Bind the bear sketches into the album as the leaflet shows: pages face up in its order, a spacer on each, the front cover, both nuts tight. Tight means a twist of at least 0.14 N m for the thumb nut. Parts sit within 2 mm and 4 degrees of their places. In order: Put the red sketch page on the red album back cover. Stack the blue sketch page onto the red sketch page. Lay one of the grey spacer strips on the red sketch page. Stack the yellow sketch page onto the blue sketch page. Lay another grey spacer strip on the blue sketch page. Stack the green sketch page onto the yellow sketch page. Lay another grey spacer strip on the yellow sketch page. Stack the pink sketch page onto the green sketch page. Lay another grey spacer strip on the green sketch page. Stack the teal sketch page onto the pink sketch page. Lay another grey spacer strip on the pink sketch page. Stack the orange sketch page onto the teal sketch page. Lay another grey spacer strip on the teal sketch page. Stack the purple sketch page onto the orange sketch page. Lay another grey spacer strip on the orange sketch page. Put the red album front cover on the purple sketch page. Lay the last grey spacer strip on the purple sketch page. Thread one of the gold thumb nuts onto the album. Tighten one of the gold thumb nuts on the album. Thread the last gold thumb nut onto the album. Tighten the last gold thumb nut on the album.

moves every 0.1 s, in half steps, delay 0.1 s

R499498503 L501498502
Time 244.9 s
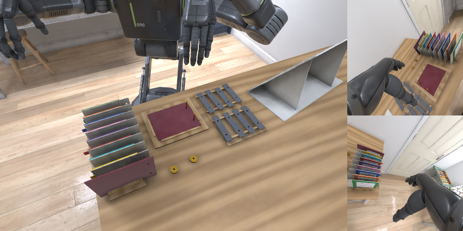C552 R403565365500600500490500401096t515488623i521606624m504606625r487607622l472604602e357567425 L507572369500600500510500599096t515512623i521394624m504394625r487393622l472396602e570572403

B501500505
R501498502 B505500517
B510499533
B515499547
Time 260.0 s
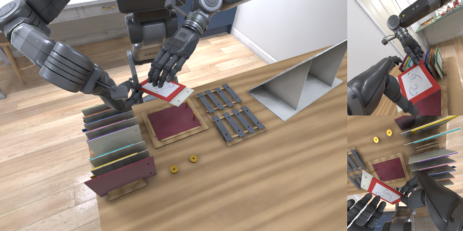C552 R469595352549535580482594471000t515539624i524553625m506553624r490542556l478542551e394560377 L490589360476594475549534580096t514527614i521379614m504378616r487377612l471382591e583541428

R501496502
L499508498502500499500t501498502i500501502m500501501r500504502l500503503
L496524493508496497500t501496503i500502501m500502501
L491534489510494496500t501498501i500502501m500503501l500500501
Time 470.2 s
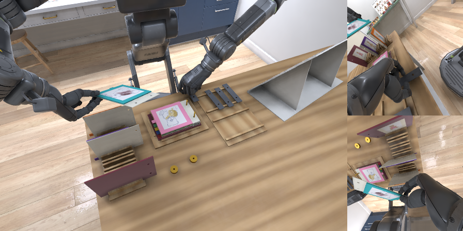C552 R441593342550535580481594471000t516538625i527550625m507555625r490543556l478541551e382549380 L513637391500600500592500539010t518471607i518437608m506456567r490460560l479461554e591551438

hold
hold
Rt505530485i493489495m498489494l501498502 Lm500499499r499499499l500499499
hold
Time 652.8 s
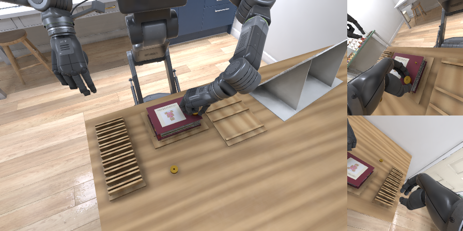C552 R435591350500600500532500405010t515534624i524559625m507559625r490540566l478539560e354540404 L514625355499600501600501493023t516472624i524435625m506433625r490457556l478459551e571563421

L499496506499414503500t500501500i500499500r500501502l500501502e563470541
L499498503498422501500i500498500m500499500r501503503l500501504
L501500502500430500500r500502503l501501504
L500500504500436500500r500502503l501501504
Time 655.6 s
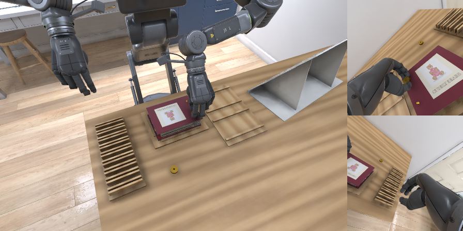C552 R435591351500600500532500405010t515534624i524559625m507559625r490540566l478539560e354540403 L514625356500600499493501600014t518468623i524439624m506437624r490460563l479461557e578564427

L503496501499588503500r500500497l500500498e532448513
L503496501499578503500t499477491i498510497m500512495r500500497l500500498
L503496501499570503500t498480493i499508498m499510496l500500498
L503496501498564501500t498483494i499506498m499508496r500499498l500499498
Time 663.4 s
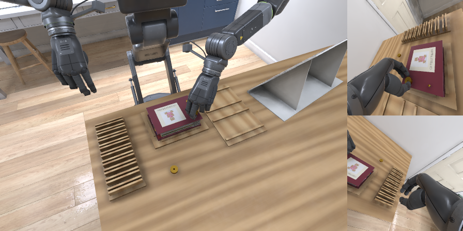C552 R435591350500600500532500405010t515534624i524559625m507559625r490540566l478539560e354540403 L514625356499600499536501593022t517472623i524437624m506433625r491459556l478459551e582562430

L500498500497406499500t501503500i500498500r500500502l500501501
L500496500499390498500t499499500e439538463
L500498500499382498500t498498501i500497501m500499501r499501504l500501501
L500498500499386498500t498499501r500502503l501501505
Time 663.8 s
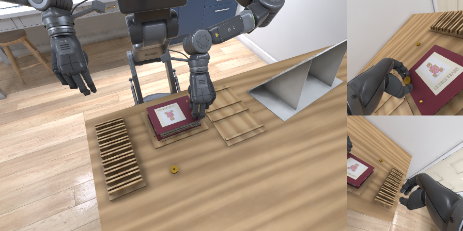C552 R435591350500600500532500405010t515534624i524559625m507559625r490540566l478539560e354540403 L514625355500600499462501592026t517474624i524434625m506433625r491459559l478460552e571570424

L499498503499420498500t498500500m500499500r499501505l500500504e431520465
L500496504499466498500t499500500i499499500r500500504l500501503
Lr500499503l500500502
Lr500500502
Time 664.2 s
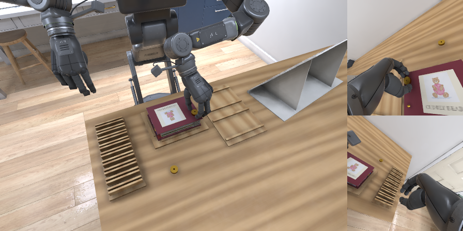C552 R435591350500600500532500405010t515534624i524559625m507559625r490540566l478539560e354540403 L514624356501600499432502573027t516474624i524432625m506432625r490460564l478461557e562573420

Lr500500502l501500502
hold
hold
L503498501l500500501
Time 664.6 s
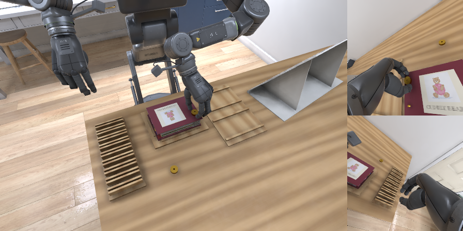C552 R435591350500600500532500405010t515534624i524559625m507559625r490540566l478539560e354540403 L514624356501600499432502573027t516474624i523432625m506432625r490460566l479461559e562573420

hold
hold
hold
L501500502t499496500i500504500m500504500
L499500503500502500500t499495500
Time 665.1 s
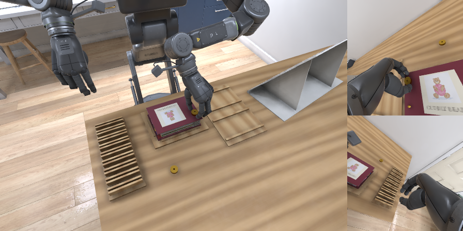C552 R435591350500600500532500405010t515534624i524559625m507559625r490540566l478539560e354540403 L514624355501600499432502573027t516474624i523432625m506432625r490460566l479461560e562573420

L499500503500504500500t499500500i500505500m500504500
L502500503500510500500t500497499i500501500m500501500
L504500502500536500500t502486496i499505498m500505498r500499498l500500498
L501500502500564500500t503474491i499510496m500510495r500500497
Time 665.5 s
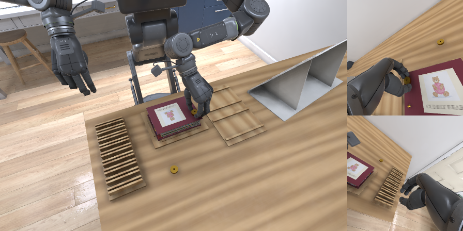C552 R435591350500600500532500405010t515534624i524559625m507559625r490540566l478539560e354540403 L514625356501600499437502578020t515472624i523437625m506436625r490460566l479461559e565573421

L502498503500576500500t503469488i498514495m499513494r500500497l501500497e560476531
L503496501498574501500r500500497
L503496501498548501500i498515495m499513495r500500497l501499498
Lt501473489i498514495m500512495r500500497l500500498
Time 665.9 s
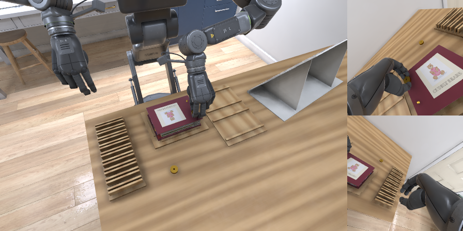C552 R435591351500600500532500405010t515534624i524559625m507559625r490540566l478539560e354540403 L514625356501600498483502599015t517468624i523438625m505438624r490460562l479461556e575569427

Lt499475490i498512496m501510496r500500497l500500498
L502498499t499478492i498510497m501509496r500500497l500500498
Lt499476491i498511496m501510496l500499498
Lt501465483i497517493m500515492r499499498l500499498
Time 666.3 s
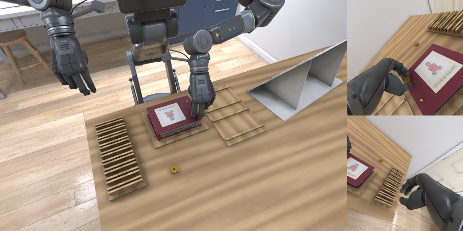C552 R435591350500600500532500405010t515534624i524559625m507559625r490540566l478539560e354540403 L514625356501600498486502599015t517468624i524438625m506438624r491460559l479460553e576569427

Lt501463482i497518493m500516492
Lr500499499l500499499
L500500500500504500500r500499499l500499499
L500500500500516500500
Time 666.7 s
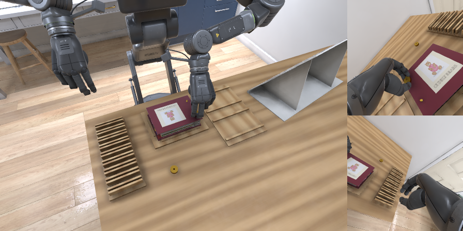C552 R435591350500600500532500405010t515534624i524559625m507559625r490540566l478539560e354540404 L514625356501600498487502599014t515468624i525440625m507438624r490459557l478459552e576568427

L503500501498530501500
L503500501499536503500t505463481m498518491r500498499
L502498499501538502500e520480509
L502500499500538500500
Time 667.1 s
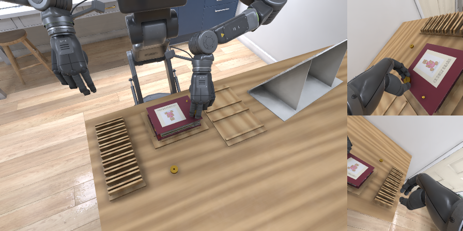C552 R435591351500600500532500405010t515534624i524559625m507559625r490540566l478539560e354540403 L514625356500600498508502600014t514468624i525440624m505438625r490457556l478458551e580566429

L503500498500538500500
L503500498500538500500
L502500499500538500500
L502500499501538502500
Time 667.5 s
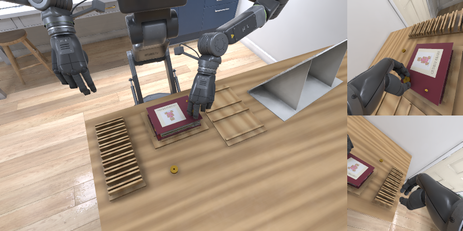C552 R435591351500600500532500405010t515534624i524559625m507559625r490540566l478539560e354540404 L514625356500600498535502594013t515467623i525440624m504438624r490457556l478458551e582562430

L502500499501536502500e505478497
L502500499498522501500
hold
hold
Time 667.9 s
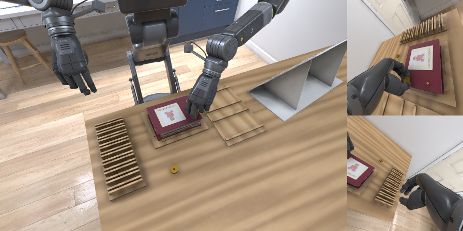C552 R435591351500600500532500405010t515534624i524559625m507559625r490540566l478539560e354540403 L514625356499600498553502585013t517467623i525440625m504438624r490457556l478458551e583559430

L499500498501514502500i496518492
L499500498501528502500
L499500498500532500500
L500500500500532500500t500465482
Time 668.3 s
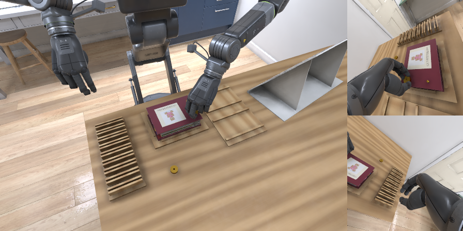C552 R435591351500600500532500405010t515534624i524559625m507559625r490540566l478539560e354540403 L514625356499600499563502577013t518467623i525440625m504439624r490457556l478458551e583558430

L498500501500532500500
L498500501500530500500
L498500501500520500500t497465482
hold
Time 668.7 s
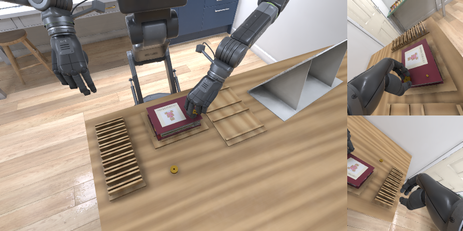C552 R435591350500600500532500405010t515534624i524559625m507559625r490540566l478539560e354540404 L515625356499600499578502563012t520466623i525439625m504440624r490457556l478458551e582559429

hold
Lt495465482
hold
L497500502501504502500
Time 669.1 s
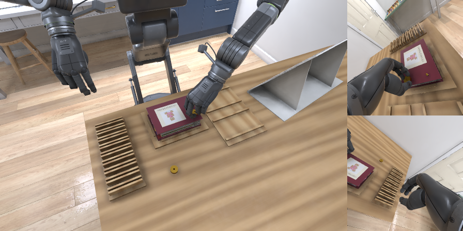C552 R435591350500600500532500405010t515534624i524559625m507559625r490540566l478539560e354540404 L515625356499600499579502562012t519467623i525439625m504440624r490457556l478458551e582559429

L497498502501514502500
L497498502500524500500t494465482
L497500502500530500500
L497500502501532502500e484510489
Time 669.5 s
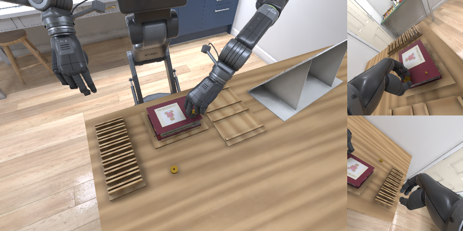C552 R435591350500600500532500405010t515534624i524559625m507559625r490540566l478539560e354540403 L515625356499600499587502550012t519466623i525439625m504440624r490457556l478458551e581561428

L497500502501532502500t493466482
L497500502500530500500
L497498502500520500500
Lt492466482i495520491
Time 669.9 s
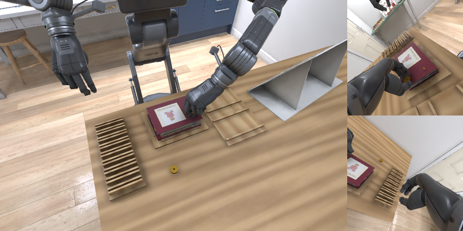C552 R435591350500600500532500405010t515534624i524559625m507559625r490540566l478539560e354540403 L515625356499600499594502533012t519466623i525438625m504440624r490457556l478458551e578562426

hold
Lt491466483m502516491
hold
hold
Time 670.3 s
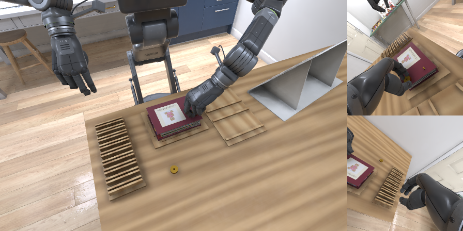C552 R435591350500600500532500405010t515534624i524559625m507559625r490540566l478539560e354540403 L515625355499600499594501533013t519466623i522436625m504440624r490457556l478458551e578562426

hold
Lt490466482i498523490m501515491
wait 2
L494500506501512502500
L494500506501526502500
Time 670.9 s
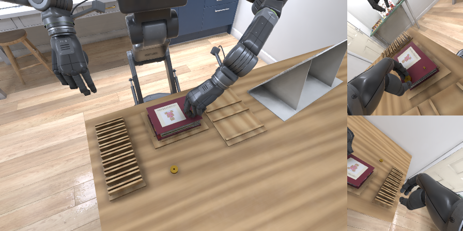C552 R435591350500600500532500405010t515534624i524559625m507559625r490540566l478539560e354540404 L515625355499600499595501532014t519467623i521435625m505440624r490457556l478458551e577563426

L494500506501524502500
hold
Lm500514492
Lt513479489i500518493m498512494
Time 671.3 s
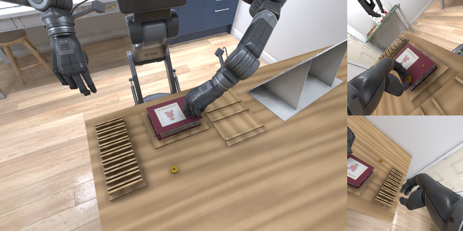C552 R435591350500600500532500405010t515534624i524559625m507559625r490540566l478539560e354540404 L513625355498600499598502521000t505450616i520445622m508443622r490457556l478458551e575564424

Lt513484492i501511496
Lm499516493
Lt510486493m500517492
Lt509485492i499511496
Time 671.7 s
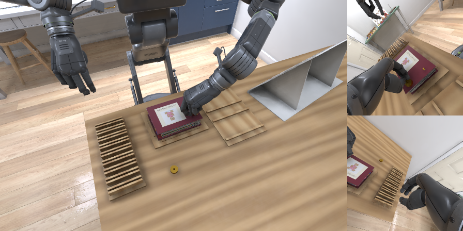C552 R435591351500600500532500405010t515534624i524559625m507559625r490540566l478539560e354540403 L513624356498600499598503520000t510446616i522448622m507441624r490457556l478458551e575564424

L509506504502500499500t508484491i498511495m498518491
L510506505
Lt508485491
hold
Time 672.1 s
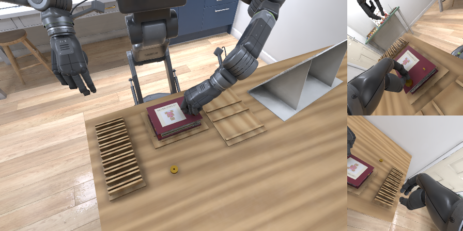C552 R435591350500600500532500405010t515534624i524559625m507559625r490540566l478539560e354540403 L513624356497600500598503520000t512446616i522449622m511441625r490457556l478458551e575564424

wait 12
Lt507486492
Lt506492496i499506497m495514492r500501502l500501501
Lt504512505i501493501m496503497r500503503l500500503
L511504503t503529508i502483503m498492500r500502508l501503506
L509494504t503531507i502481503m500488500r500501505l500502504
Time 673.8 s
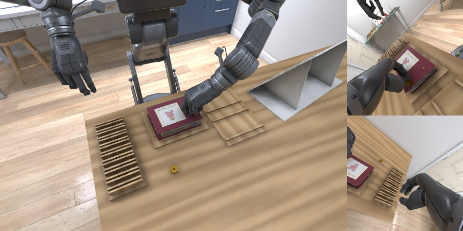C552 R435591350500600500532500405010t515534624i524559625m507559625r490540566l478539560e354540403 L514624356497600500598503520000t513453619i523442623m507440624r490459560l478460554e575563425

L504482502t502528505i501483502m499489501l500501502
L504476502t502524504i500494501m499495501r500500502l500500502
L501474502t501507501i500500501
L502484503t500498500i500502500r500500502
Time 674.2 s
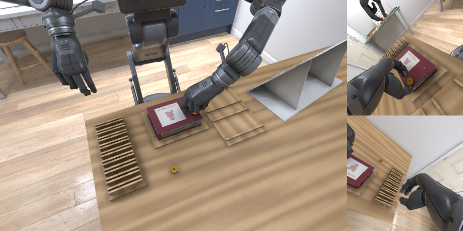C552 R435591350500600500532500405010t515534624i524559625m507559625r490540566l478539560e354540403 L514620356498600500598502520040t516483625i524427626m506429625r490460564l478461558e576562425

Lr500500502l501500502
Lt499497500
L501498502
B500499500
B505492500
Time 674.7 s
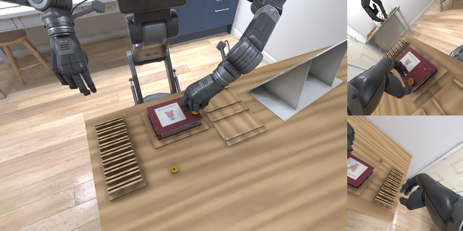C552 R435591350500600500532500405010t515534624i524559625m507559625r490540566l478539560e354540403 L514619356498600500598502520034t515478625i524429625m506429625r490459566l479461560e576561424

B514480500
B523468501
B527462501
B527463501
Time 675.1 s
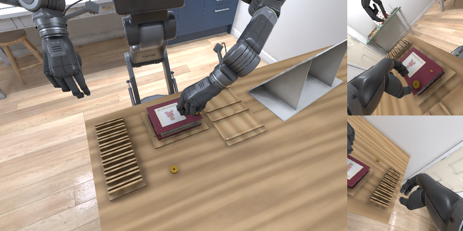C552 R429590342500600500532500405010t515534624i524559625m507559625r490540566l478539560e345540392 L508619347498600499598502521034t515478625i524429625m506429625r490459566l479461560e567561413

B521471500
B511484500
hold
hold
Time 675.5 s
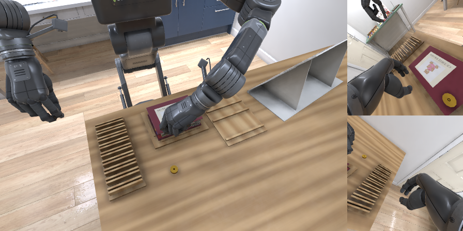C552 R420592329501600501532501405010t515534624i524559625m507559625r490540566l478539560e339539383 L498620335498600501598501520034t515478625i524429625m506429625r490459566l479461560e562561405

hold
hold
hold
hold
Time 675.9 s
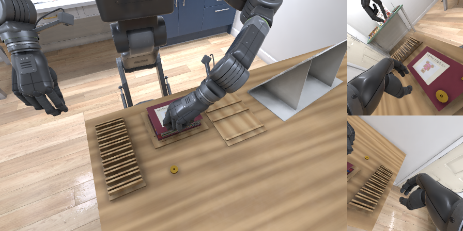C552 R421591331500600500532500405010t515534624i524559625m507559625r490540566l478539560e339540384 L500619337498600500598502521034t515478625i524429625m506429625r490459566l479461560e561561405

hold
hold
hold
hold
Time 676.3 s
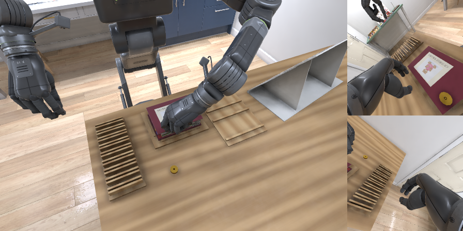C552 R421591331500600500532500405010t515534624i524559625m507559625r490540566l478539560e339540383 L500619336498600500598502521034t515478625i524429625m506429625r490459566l479461560e562561405

L498498489500486500500
L495498477500470500500
L494496468500454500500
L496498463500446500500
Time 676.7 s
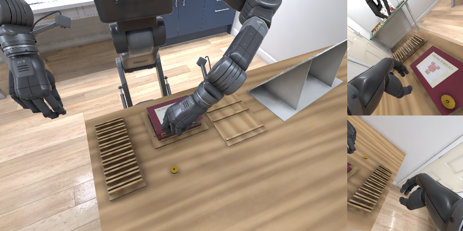C552 R421591330500600500532500405010t515534624i524559625m507559625r490540566l478539560e339540383 L499619333498600500594502535034t515478625i524429625m506429625r490459566l479461560e561560405

L495496458498442501500
L495498458498442501500e490472485
L494496457498442501500
L494496457499442498500
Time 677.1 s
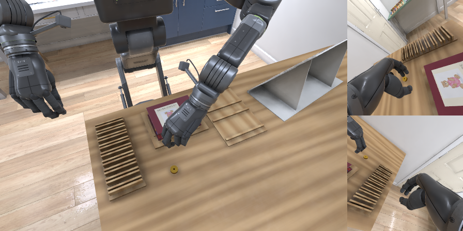C552 R421591331500600500532500405010t515534624i524559625m507559625r490540566l478539560e339539384 L498619323498600499571502570034t515478625i524429625m506429625r490459566l479461560e559555402

L494498457499440498500
L495500458498440501500
L495506458498442501500
L496518463499448498500
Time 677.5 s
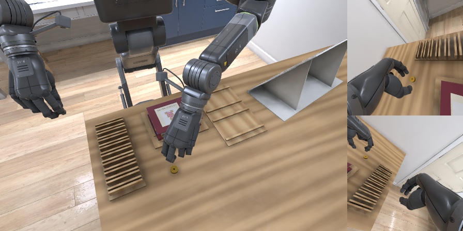C552 R421591330500600500532500405010t515534624i524559625m507559625r490540566l478539560e339539383 L496620314498600498535502593034t515478625i524429625m506429625r490459566l479461560e552553397

L497536473499462498500
L499548487500478500500
L501534497
hold
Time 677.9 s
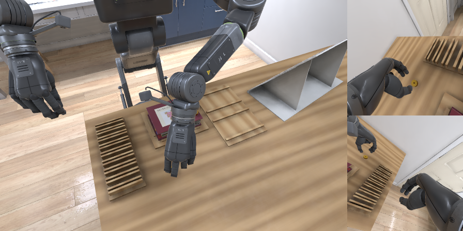C552 R421591330500600500532500405010t515534624i524559625m507559625r490540566l478539560e339539383 L495628308499600498512502599034t515478625i524429625m506429625r490459566l479461560e546559394

L502498503
hold
hold
hold
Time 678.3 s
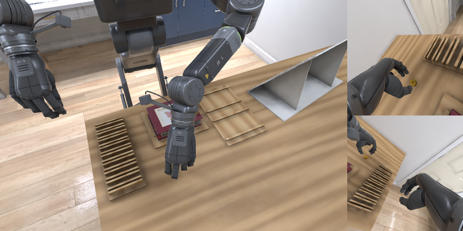C552 R421591331500600500532500405010t515534624i524559625m507559625r490540566l478539560e339539383 L496628309499600498512502599034t515478625i524429625m506429625r490459566l479461560e546559394

L501516502e493504497
L503534501499498498500
L503538501
L501530502
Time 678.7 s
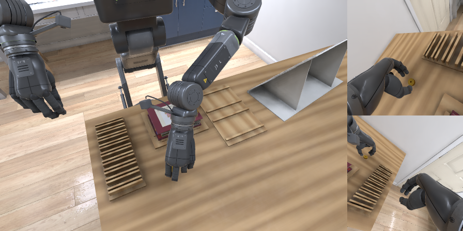C552 R421591330500600500532500405010t515534624i524559625m507559625r490540566l478539560e339540383 L496634308500600498512502599034t515478625i524429625m506429625r490459566l479461560e544561394

L501526502
L499520503
hold
L502502503
